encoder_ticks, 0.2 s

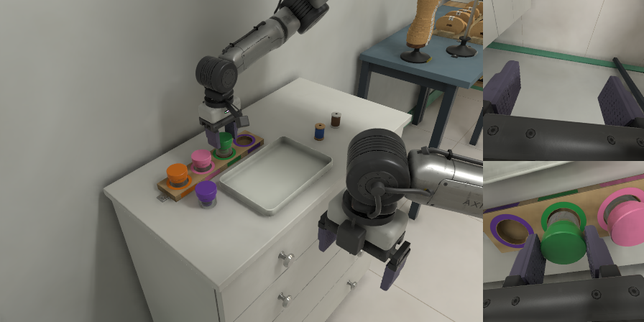R joints -22 42 7 102 42 -82 95, 284 -491 68, 0 0 -100, 100 -3 0, 48. L joints 36 8 -60 88 34 -100 60, 448 -16 141, 0 0 -100, 0 100 0, 94. Torso joints 521. Base. Camera 823 136 618, -55 -57 -61, -69 72 -5
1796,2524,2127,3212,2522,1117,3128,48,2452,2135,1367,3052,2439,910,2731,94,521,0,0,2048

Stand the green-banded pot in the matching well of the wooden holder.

1802,2518,2119,3198,2515,1127,3123,38,2452,2134,1367,3052,2439,910,2731,94,521,0,0,2048
